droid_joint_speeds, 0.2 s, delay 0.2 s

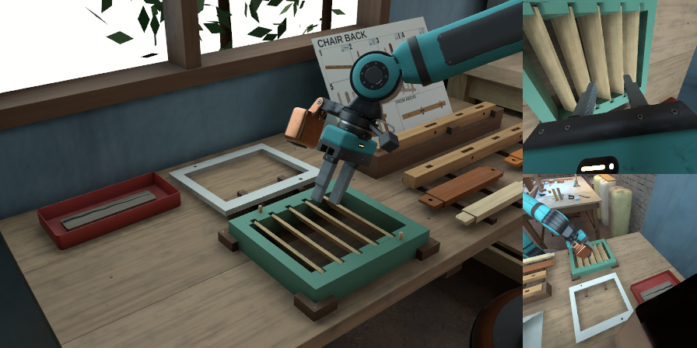R joints 9 -6 120 26 48 24, 643 -16 97, 38 27 -89, 64 62 46, 47. Camera 754 812 575, 1 -89 -46, -100 0 -2

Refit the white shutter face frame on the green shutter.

[0.16, 0.08, -0.07, 0.10, 0.04, -0.87, 0.57]
